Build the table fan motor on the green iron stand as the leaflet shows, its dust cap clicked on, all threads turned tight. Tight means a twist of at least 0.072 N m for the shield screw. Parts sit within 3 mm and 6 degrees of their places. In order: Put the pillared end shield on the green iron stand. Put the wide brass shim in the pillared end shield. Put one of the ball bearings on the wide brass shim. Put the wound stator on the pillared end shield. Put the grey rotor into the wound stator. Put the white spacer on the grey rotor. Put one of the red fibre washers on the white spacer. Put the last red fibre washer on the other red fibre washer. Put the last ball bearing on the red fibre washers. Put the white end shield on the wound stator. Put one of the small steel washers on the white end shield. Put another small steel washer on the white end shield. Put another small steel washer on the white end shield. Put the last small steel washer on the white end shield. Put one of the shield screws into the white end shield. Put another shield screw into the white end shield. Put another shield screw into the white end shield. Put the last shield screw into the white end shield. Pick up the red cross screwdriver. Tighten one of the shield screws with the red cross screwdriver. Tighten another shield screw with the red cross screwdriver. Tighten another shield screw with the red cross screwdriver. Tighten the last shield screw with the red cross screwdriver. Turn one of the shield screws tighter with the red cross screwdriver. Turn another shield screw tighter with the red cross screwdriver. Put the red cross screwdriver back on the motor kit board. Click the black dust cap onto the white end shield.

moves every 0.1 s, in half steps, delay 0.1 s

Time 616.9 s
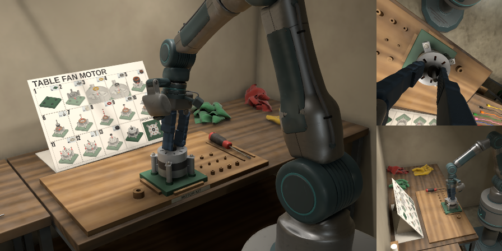C521 R483620514488598484439480423034e540507459

R504482499
R503458497
R505440496
R507436491
R516432486
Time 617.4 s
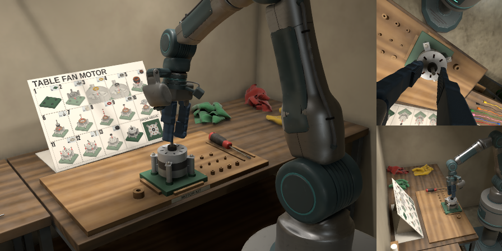C521 R483610514487598484439480423036e543506455

R528428477
R536422470
R538426469
R526450478
hold
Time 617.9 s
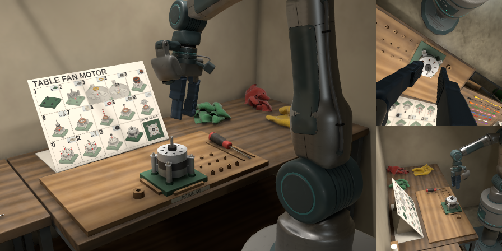C521 R490594508487598484439479423036e550503445

hold
hold
hold
hold
hold
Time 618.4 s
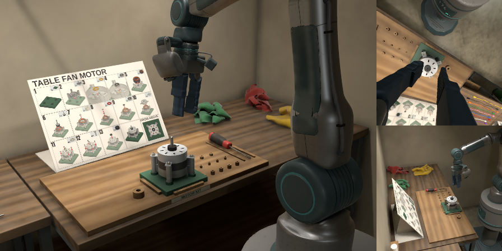C521 R491594508487598484439479423036e552502444

hold
hold
hold
hold
hold
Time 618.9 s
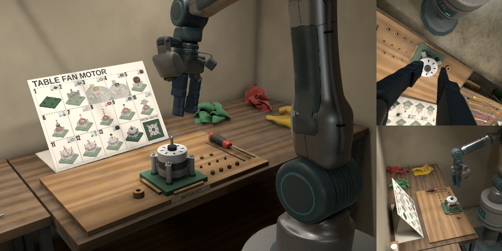C521 R491594508487598484439479423036e551502444

done
